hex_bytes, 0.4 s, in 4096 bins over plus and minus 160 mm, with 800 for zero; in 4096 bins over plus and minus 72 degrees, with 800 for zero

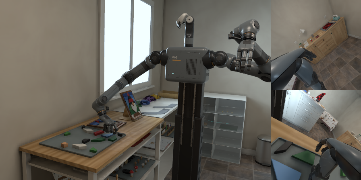R -163 550 1534, 1 100 0, 77 0 -64, 29, tips 17 15 108, 27 78 109, 6 43 74, -13 40 67. L 496 46 1076, 0 100 0, 47 0 88, 96, tips 17 13 122, 29 -106 123, 6 -107 125, -18 -107 121. Base. Camera 603, 0 15 99, 100 -3 0

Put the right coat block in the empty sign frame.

7F081F87A7FD7FD7C3B29800800800800800800800800800800800800800800800800800800000800800800800800800800800800800800800800800800
